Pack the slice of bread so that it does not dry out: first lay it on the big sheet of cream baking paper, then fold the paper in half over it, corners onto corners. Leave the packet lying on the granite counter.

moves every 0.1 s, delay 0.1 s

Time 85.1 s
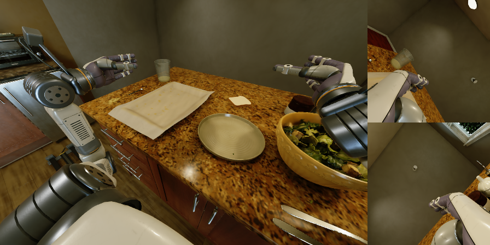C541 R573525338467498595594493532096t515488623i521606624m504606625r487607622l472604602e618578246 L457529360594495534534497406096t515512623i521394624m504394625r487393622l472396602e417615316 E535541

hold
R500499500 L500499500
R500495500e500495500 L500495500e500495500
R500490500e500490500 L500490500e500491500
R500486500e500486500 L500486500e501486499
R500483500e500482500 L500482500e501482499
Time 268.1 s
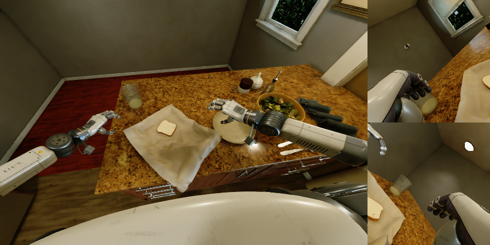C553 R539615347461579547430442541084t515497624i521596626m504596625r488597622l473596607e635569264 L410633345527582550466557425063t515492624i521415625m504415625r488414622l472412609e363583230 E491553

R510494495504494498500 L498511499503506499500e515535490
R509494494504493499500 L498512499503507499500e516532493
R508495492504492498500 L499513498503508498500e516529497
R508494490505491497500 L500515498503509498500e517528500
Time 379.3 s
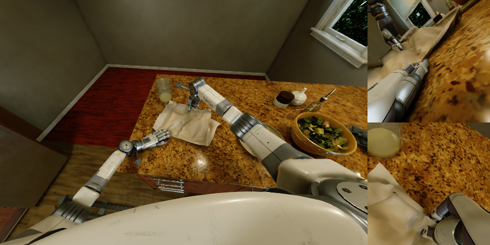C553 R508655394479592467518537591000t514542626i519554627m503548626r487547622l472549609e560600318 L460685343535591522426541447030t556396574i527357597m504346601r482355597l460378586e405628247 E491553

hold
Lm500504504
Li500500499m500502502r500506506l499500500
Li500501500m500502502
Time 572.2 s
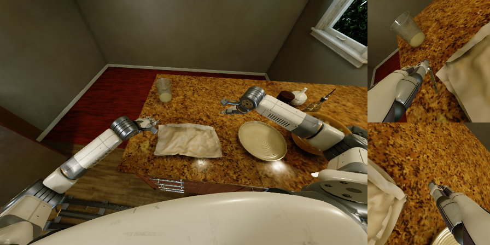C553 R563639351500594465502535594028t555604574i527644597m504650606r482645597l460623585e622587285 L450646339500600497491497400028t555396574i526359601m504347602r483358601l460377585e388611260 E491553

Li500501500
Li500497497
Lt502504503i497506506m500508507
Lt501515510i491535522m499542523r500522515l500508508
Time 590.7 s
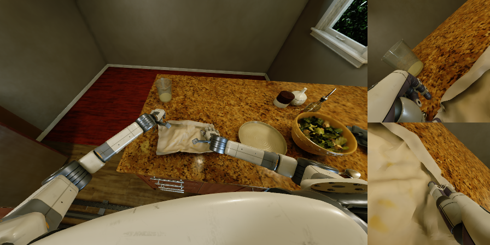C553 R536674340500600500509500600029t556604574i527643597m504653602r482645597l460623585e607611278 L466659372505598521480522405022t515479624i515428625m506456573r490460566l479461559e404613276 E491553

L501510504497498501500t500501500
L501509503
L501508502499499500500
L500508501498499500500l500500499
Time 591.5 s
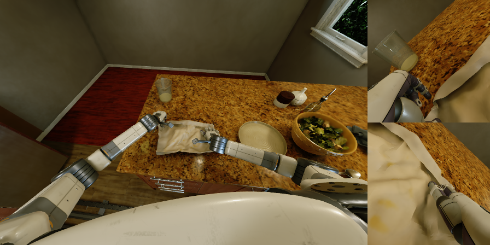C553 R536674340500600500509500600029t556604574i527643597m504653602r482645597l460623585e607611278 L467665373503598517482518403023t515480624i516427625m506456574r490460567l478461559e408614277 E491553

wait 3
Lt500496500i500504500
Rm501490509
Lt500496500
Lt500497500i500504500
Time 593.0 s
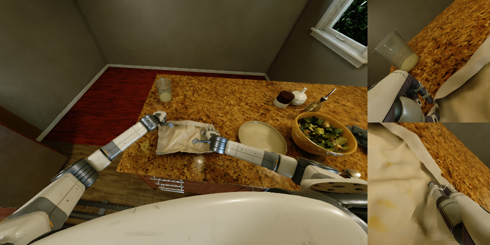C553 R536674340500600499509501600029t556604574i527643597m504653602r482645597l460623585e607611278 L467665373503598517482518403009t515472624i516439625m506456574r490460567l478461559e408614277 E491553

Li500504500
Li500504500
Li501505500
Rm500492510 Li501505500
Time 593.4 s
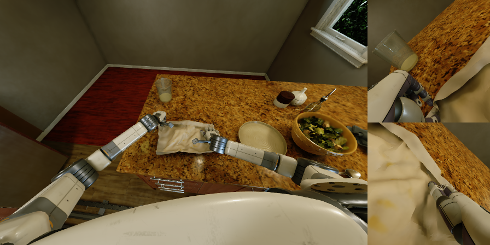C553 R536674340500600499509501600029t556604574i527643597m504653602r482645597l460623585e607611278 L467665373503598517482518403009t515474624i516444625m506456574r490460567l478461559e408614277 E491553

Li501505500
Rm500491510 Li501505499
Rm500493508 Li501505498
Rm500494507 Lt500495499i500505498r500500499
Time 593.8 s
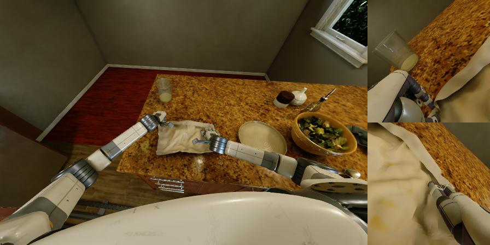C553 R536674340500600500509500600029t556604574i527643597m504654602r482645597l460623585e607611278 L467665373503598517482518403006t515474624i517450625m506456574r490460567l478461559e408614278 E491553

Lt501484496i502513495m500500498r500500497l501500498
Rm500494506 Lt502475492i504521490m500500497
Lt502475491i504522488m500500497r500500497l501499497
Lt502473490i503523486m500500497r500500497
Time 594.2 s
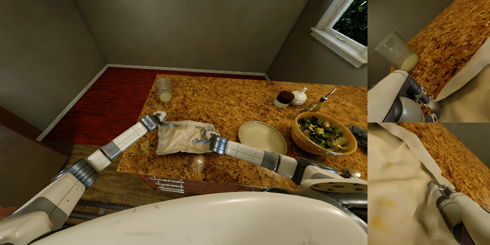C553 R536674340500600500509500600029t556604574i527643597m504653602r482645597l460623585e607611278 L467665373503598517482518403000t516468623i519456623m506456572r490460564l479461558e408614278 E491553

Rm500493506 Lt503472490i505524486m500500497r500500497l501500498
Rm500493506 Lt503472489m500500497r500500497l500500498
Rm500494505 Lt503472489m500500497r500500497l500500498
Rm500496502 L500501501t504472489m500500497l500500498
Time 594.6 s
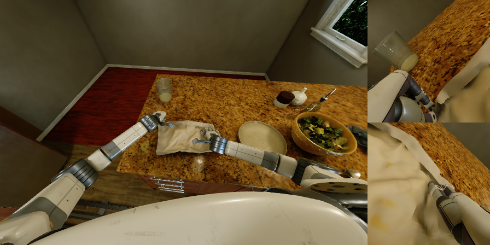C553 R536673340500600500509500600029t556604574i527643597m504652604r482645597l460623585e607611278 L467665373503598517482518403000t514466624i518456623m506456568r490460561l479460555e408614277 E491553

Rm500497501 Lm500500497r500499497l500499498
Rm500499499 Lm500500497l500499498
Rm500496502 Lt507473489
Rm500495505 L500501500m500499498r499499499l500499499
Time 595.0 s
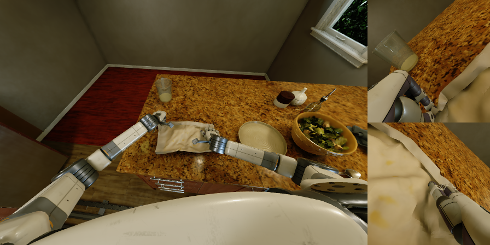C553 R536674339500600499509501600030t556604574i527643596m505655599r482645597l460623585e607611278 L467665373503598517482518403000t509464623i519460621m506456564r490459557l479459552e408614277 E491553

Rm500494506 Ll500499499
Ri499500501 Lr500499499
Rm500494507 Lr500499499
Rm500494508
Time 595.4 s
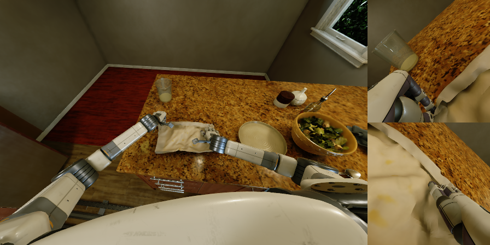C553 R536674340500600498509502600030t556604574i527644597m505655598r482645597l460623585e607611278 L467665373503598517482518403000t509463623i519461621m506455563r490458556l478458551e408614277 E491553

L500501500r500499499
Rm500492510
Rm500493509
hold
hold
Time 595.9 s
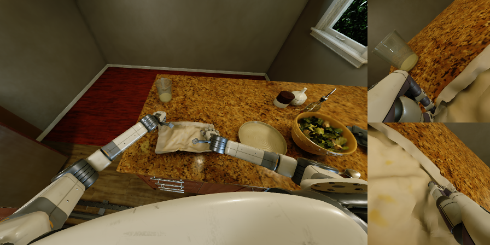C553 R536674340500600499509501600030t556604574i526643597m505654601r482645597l460623585e607611278 L467665373503598517482518403000t509463623i519461621m506455563r490457556l478458551e408614277 E491553

L497500502
L495500502
Rm499492508 L493500503
L494500502
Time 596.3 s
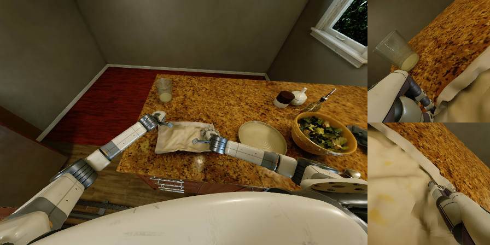C553 R536674340500600499509501600030t556604574i526643597m505654601r482645597l460623585e607611278 L465665374503598517482518403000t509463623i519461621m506455563r490457556l478458551e407614277 E491553

L494500502e495495501
Rm499492509 L494500502
L493500503
L493501502
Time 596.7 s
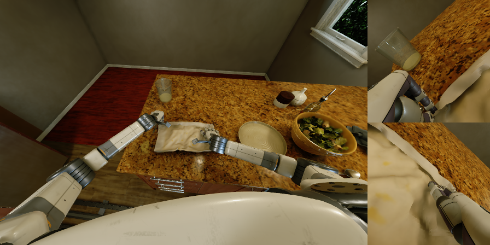C553 R536674340500600499509501600030t556604574i526643597m505654601r482645597l460623585e607611278 L463665374503598517482518403000t509464623i519461621m506455563r490457556l478458551e405612278 E491553

L495501502
hold
Rm498491509
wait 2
L497500501
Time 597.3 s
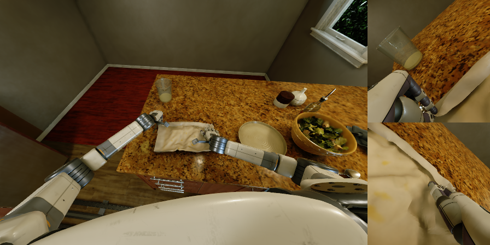C553 R536674340500600499508501600029t556604574i526643597m505654602r482645597l460623585e607611278 L461665374503598517482518403000t509464623i519461621m506455563r490457556l478458551e405612277 E491553

L494500502
Rm497491509 L493501502
L493501502
L493501502
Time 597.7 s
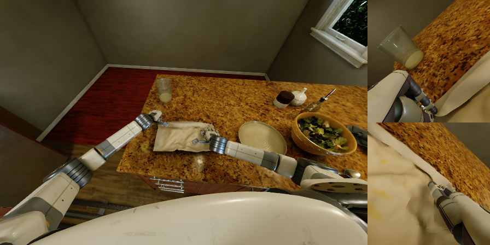C553 R535674340500600499508501600029t556604574i526643597m506653602r482645597l460623585e607611278 L460665375504598517482518403000t509464623i519461621m506455563r490457556l478458551e404612277 E491553

Rm496491509 L492501503
Rm495492508 L492501503
L493501502
L495501502
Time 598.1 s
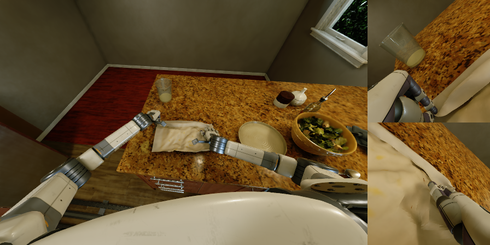C553 R535674340500600499508501600029t556604574i526643597m505653602r482645597l460623585e607611278 L457665375504598517482518403000t509464623i519461621m506455563r490457556l478458551e402611277 E491553

Rm495492508
L499500501
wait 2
Rm494493507 L502501501
L504501502
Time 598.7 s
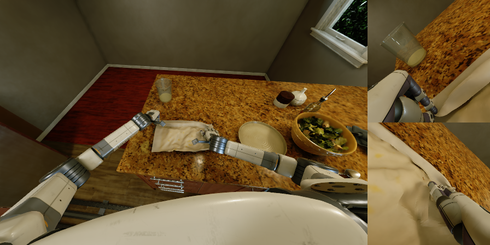C553 R535674340500600499508501600029t556604574i526643597m505653602r482645597l460623585e607611278 L456665376503598517482518403000t509464623i519461621m506455563r490457556l478458551e402611277 E491553

L506501502
L506500502
L506501502
Rm497493507 L506501502
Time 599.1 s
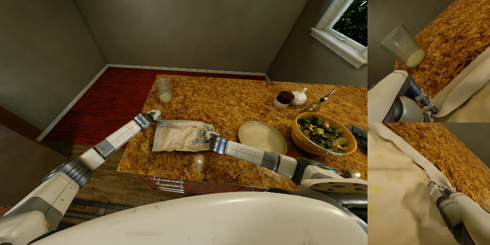C553 R536674340500600499508501600029t556604574i526643597m502653602r482645597l460623585e607611278 L458665376503598517482518403000t509463623i519461621m506455563r490457556l478458551e404611278 E491553

Rm498493507 L505501502
Rm499493507
hold
Rm500494507
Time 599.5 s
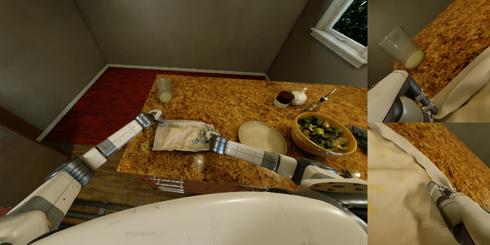C553 R536674340500600499508501600029t556604574i526643597m502653602r482645597l460623585e607611278 L460665377503598517482518403000t509463623i519462621m506455563r490457556l478458551e405612278 E491553

Li504517489
Lt508488495i502507495
Rm500494506
Rm501493507
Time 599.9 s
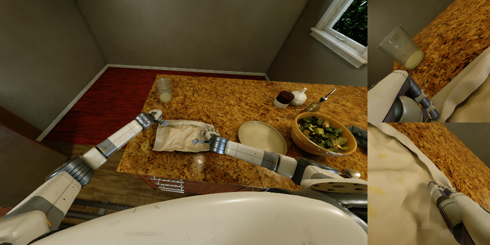C553 R536674340500600499509501600029t556604574i526643597m503653602r482645597l460623585e607611278 L460665377503598517482518403000t510450618i521470616m506455563r490457556l478458551e405612278 E491553

L500499501
L499493501
L499486501
Rm501494506 L497482501500502500500
L494481500500505500500
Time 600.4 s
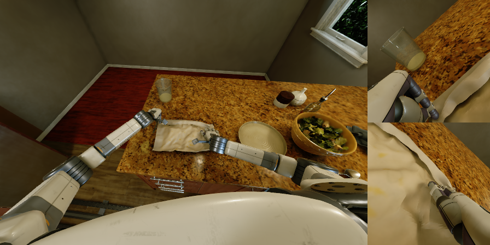C553 R536674340500600499509501600029t556604574i526643597m504653602r482645597l460623585e607611278 L459660377504598517481518403000t510450618i521470616m506455563r490457556l478458551e403610279 E491553

L488479498501510500500
L485477496502514499500
L483479495502515499500
L485481495502513499500
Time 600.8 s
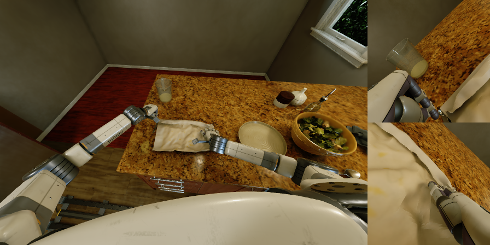C553 R536674340500600499509501600029t556604574i526643597m504653602r482645597l460623585e607611278 L454651375507598519465520409000t510450618i521470616m506455563r490457556l478458551e393602277 E491553

L491489497501508500500t507490496i501503498
Rm501493507 Lt506497499i500497502m500499498r499499498l500499498
Lt505506502i499489505m500499497
Lt504514505i498483508
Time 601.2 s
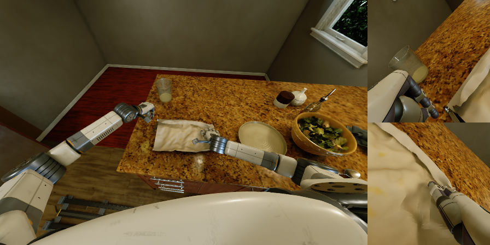C553 R536674340500600499509501600029t556604574i526643597m504653601r482645597l460623585e607611278 L451648374508598520458521412000t510451618i520467618m506454561r490457554l478457549e389599277 E491553

Rm501493508 Lm500501502r500500502l501501502
Rm501492508 Li499486506m500501505r500501504l501502503
Rm501493508 L500501501i500490504m500501506r500501504l501502504
L500502501r500501503
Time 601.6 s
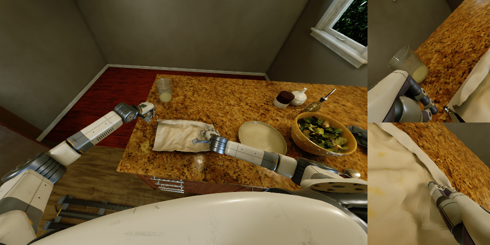C553 R536674340500600499509501600029t556604574i526643597m504653602r482645597l460623585e607611278 L451648374509598519459521412000t509456620i519461621m506455565r490458558l478459552e389599277 E491553

Lt504508502i500490504m500501503r500501502l501501502
Lt504508503i500486505m500501508r500502508l501502507
hold
Lt503507503
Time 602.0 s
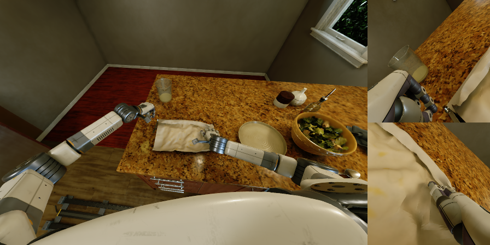C553 R536674340500600499509501600029t556604574i526643597m504653602r482645597l460623585e607611278 L451648374509598519459521412000t511462622i519450625m506457573r490460565l479462559e389599277 E491553

Lt502502501i500497501
Lt501500501
R501501498 Lt502498501i499501500
R501495496 Lt502498499i499504498l500499499
R501490494 Lt502487495i501515494m500500498r500500497l500499498
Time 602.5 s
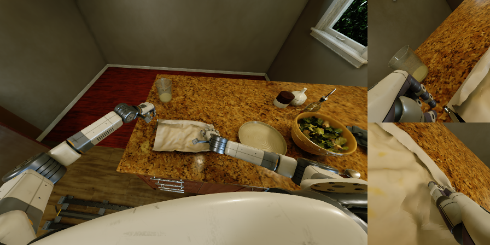C553 R536673339500600499509501600029t556604574i526643597m505652603r482645597l460623585e608611278 L451648374509598519459521411000t513463624i519447626m506457574r490460566l479461560e389599277 E491553

R502487494m501496504 Lt503477490i504524488m500500497l501500497
R505483497497499500500m500500499 Lt503479491m500500497r500500497l501500497
R510479500496499500500m499505494 Lt502489496i500510495m500500497r500500497
R516475504494499501500m499506494 Lt504499500i502501500m500500497r500500497l501500497
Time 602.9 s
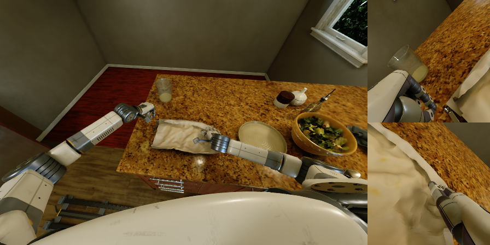C553 R537667337500600495508505600026t556604574i526643597m505648608r482645597l460623585e611607278 L451648374509598519459521411000t510459622i518454624m506457571r490460563l479461557e389599277 E491553

R519474506493498501500 Lt503503501i500497501m500500497r500500497l500500498
R520474507493498500500m500502498 Lt502504501m500500497r500500497l500500498
R520474508493499500500 Lr500499498l500499499
R521475511492499501500 Lr500498500
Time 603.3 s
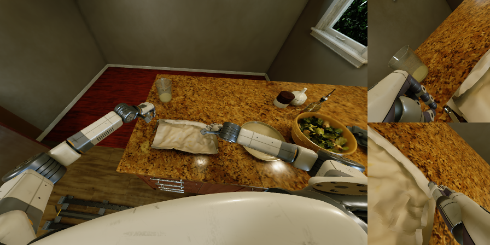C553 R545656339499599486506514599029t556604574i526643597m505653602r482645597l460623585e617598280 L451648374509598519459521411000t512462623i519451625m506456567r490460560l479461554e389599276 E491553

R523476515492498501500 Lt502490497i501510496m500500501l500499501
R524478518492498500500 Lt503480492i503520490m500499500r500499500l500499500
R526479520492498500500 Lt504477489i504523487m500499498r500499498l500499499
R524481519492499500500 Lt503486494i502514493m500500497l500499498
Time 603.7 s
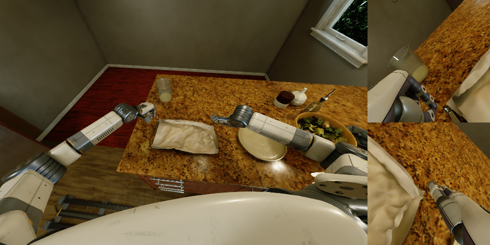C553 R555646345499597474503526597029t556604574i526643597m505653602r482645597l460623585e621589283 L451648374509598519459521411000t511459622i518454624m506456567r490459560l478459554e389599277 E491553

R521482517493499500500 Lt505496498i503504498m500500497r500499497l500499498
R514487511495499500500 Lt504505502i501496502m500500497l500499498
R507494505 Lt504504501i502496502m500499499l500500499
Li500497501m500500502r500500501l501501501
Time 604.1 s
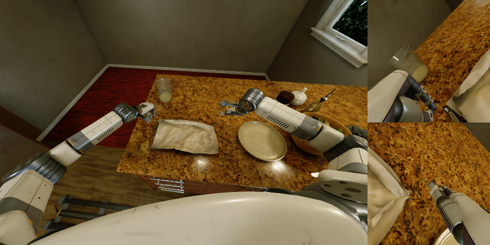C553 R563640351499594466502534594029t556604574i526643597m505653602r482645597l460623585e622586285 L451648374508598519459521411000t512461622i519451625m506456563r490458557l478458551e389599276 E491553

Lt502497498i501504498m500500504r500501503l501501502
Lt502486494i501515492l501501502
Lt504487496i501506497m500501502
Lt522480493i500482505m500503515r500503504l501500502
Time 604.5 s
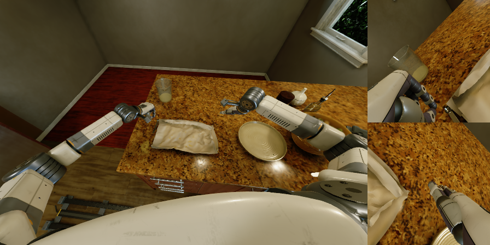C553 R563640351499594466502534594029t556604574i526643597m505653602r482645597l460623585e622586285 L451648374509598519459521411000t512461621i517453624m506456567r490459559l479459553e389599277 E491553

Lt540470484i502446502m498480549r499499532l501503515
Lt543461471i505420482m497427555r495463559l495488541
Lt525460464i509426467m498396522r491407542l485448546
Lt506465465i508455470m500416490r494403509l479421519
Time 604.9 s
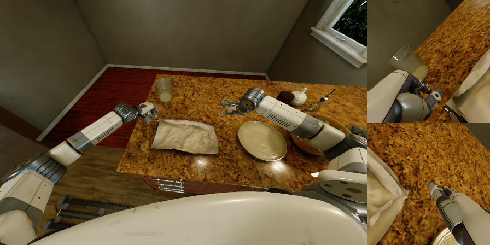C553 R563640351499594466502534594029t556604574i526643597m505653602r482645597l460623585e622586285 L451648374509598519459521411013t556427601i522385620m503414627r488444610l479458584e389599277 E491553

Lt499479478i504483484l485431491
Lt494489490m501489491l494469485
Lt494496499i500499499m500493493r499491491l501492493
R493501499500498500500 L499500494498501501500t496497499i499500500m500494494r499494493l501496496e495494501
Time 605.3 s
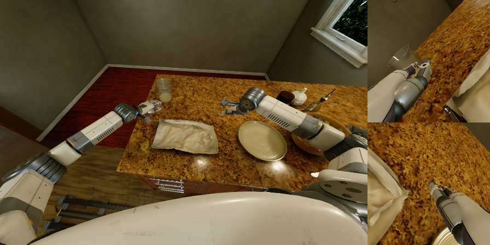C553 R563640351499594466502534594029t556604574i526643597m505653602r482645597l460623585e622586285 L451648374509598519459521411029t557398573i528356597m504352607r483361604l459382590e389599276 E491553

R480502495501495500500e495504506 L495501485495503502500t500499500r499495495l500495495
R467503492502493500500 L492501478492505504500t499500501r500498498
R458503490503491501500 L491501474491506505500t500500501i500501500l500498498
R454504488503489501500 L490501473491506505500t500500501
